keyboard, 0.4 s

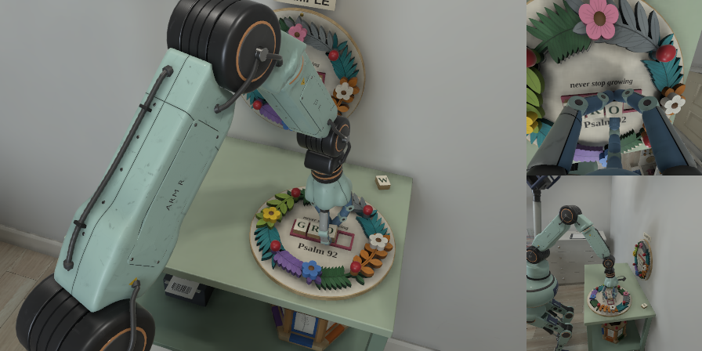R 174 774 715, 19 98 5, 66 -9 -74, 23, tips 0 -8 147, 8 3 147, -36 21 147. Base. Camera 812, 3 67 74, 100 -4 0

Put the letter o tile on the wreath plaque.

> d1 f4 s1 k2 j6 x15
